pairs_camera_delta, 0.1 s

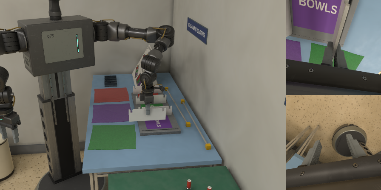R -582 190 1236, -2 91 41, -91 -19 38, 60. L 27 96 1581, -1 91 41, 12 41 -90, 5. Base. Camera 1662, 1 -91 -41

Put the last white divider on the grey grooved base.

R: position x=-1 y=+1 z=+0 rotation rx=+0.0 ry=+0.0 rz=+0.0 | L: position x=+46 y=+20 z=+1 rotation rx=+0.1 ry=+0.4 rz=-1.4 grip=-5 | base forward=+0 left=+0 turn_left=+0.0
